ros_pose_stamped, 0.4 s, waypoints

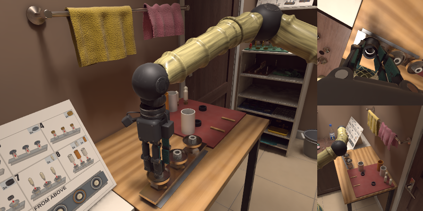R 710 181 940, 0 0 -100, 6 -100 0, 36. Camera 444 556 1315, 50 -76 -41, -85 -53 -6
pose: {position: {x: 0.7098, y: 0.1809, z: 0.9403}, orientation: {x: 1.000, y: 0.029, z: -0.001, w: 0.001}}
gripper: {position: 0.0357}

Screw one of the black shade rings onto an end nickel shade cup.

pose: {position: {x: 0.7089, y: 0.1802, z: 0.9362}, orientation: {x: 1.000, y: 0.028, z: -0.001, w: 0.002}}
gripper: {position: 0.0256}
